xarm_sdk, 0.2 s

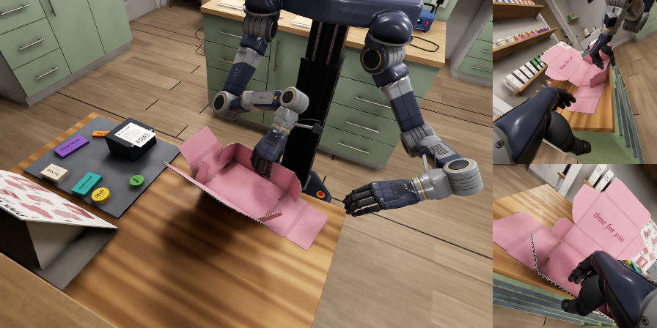R 464 14 905, 9 -2 -100, 98 -17 9, 35, tips 15 8 124, 21 55 126, 4 59 126, -12 59 122, -28 63 110. L 498 304 954, 6 -32 -95, -45 84 -31, 84, tips 15 3 124, 21 -96 125, 4 -96 125, -13 -97 122, -27 -96 106. Base. Camera 1065 196 1609, -62 -27 -73, -44 90 4
right.set_servo_cartesian([463.9, 13.7, 905.0, 175.0, 0.0, 80.1])
right.set_gripper_position(307)
right.move_thumb(14.6, 7.6, 124.5)
right.move_index(20.6, 55.3, 126.2)
right.move_middle(4.0, 59.0, 125.6)
right.move_ring(-12.3, 59.0, 121.6)
right.move_little(-27.9, 62.8, 109.6)
left.set_servo_cartesian([498.4, 303.6, 954.5, -161.9, -5.1, -153.3])
left.set_gripper_position(744)
left.move_thumb(14.9, 2.9, 124.2)
left.move_index(21.4, -96.3, 125.2)
left.move_middle(3.6, -95.9, 124.9)
left.move_ring(-12.6, -97.3, 121.8)
left.move_little(-27.2, -96.2, 106.4)
base.move(0.0, 0.0, 0.0)

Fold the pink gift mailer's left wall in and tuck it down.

right.set_servo_cartesian([460.9, 14.3, 904.4, 175.1, 0.1, 80.1])
right.set_gripper_position(263)
right.move_thumb(14.5, 7.4, 124.4)
right.move_index(20.6, 50.5, 125.1)
right.move_middle(4.0, 53.1, 125.7)
right.move_ring(-12.4, 54.0, 121.6)
right.move_little(-27.9, 56.8, 109.6)
left.set_servo_cartesian([498.4, 303.5, 954.3, -161.9, -5.1, -153.2])
left.set_gripper_position(742)
left.move_thumb(15.0, 3.2, 124.6)
left.move_middle(3.9, -96.1, 125.6)
left.move_ring(-12.6, -97.1, 121.8)
left.move_little(-27.6, -97.5, 105.8)
base.move(0.0, -0.1, 0.0)
